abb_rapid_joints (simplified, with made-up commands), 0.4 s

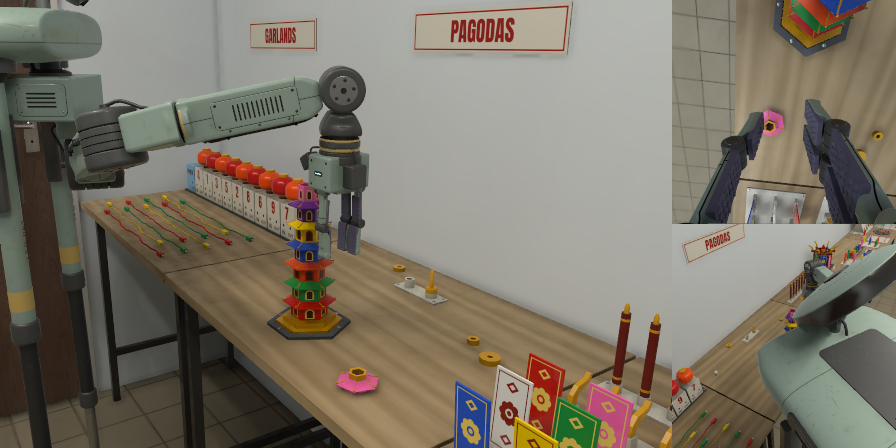R joints 74 104 -82 73 -78 103 -126, 703 -351 203, -2 1 -100, 80 60 -1, 39. Torso joints 618. Base. Camera 629 -1314 507, 7 96 -27, 100 -7 1
MoveAbsJ [74.0,104.1,-81.8,72.8,-78.2,102.8,-126.1], v10, fine, tool0;
g_MoveTo 39.0;
Set_torso [617.6];
Set_base [0.0,0.0,0.0];

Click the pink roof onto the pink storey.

MoveAbsJ [71.7,97.6,-87.2,63.6,-84.6,96.6,-138.9], v300, fine, tool0;
Set_base [0.1,0.0,0.0];
